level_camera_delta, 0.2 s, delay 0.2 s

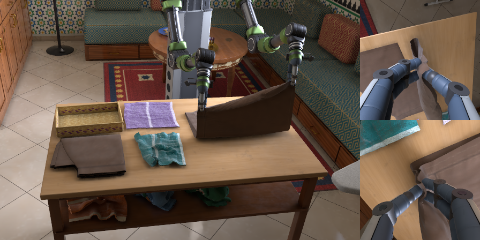R 147 881 1569, 3 99 -14, 12 14 98, 0, tips 0 -5 146, 12 11 147, -12 11 147. L 568 767 1652, 4 98 -18, -12 -17 -98, 0, tips 0 7 147, 12 -6 148, -12 -7 147. Base. Camera 1036, 3 52 85, 100 -5 0

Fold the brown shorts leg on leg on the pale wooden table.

R497513516495498500500t500509496i500493498m500493497 L495524526496498500500t500490496i500509496m500507497 B500500500
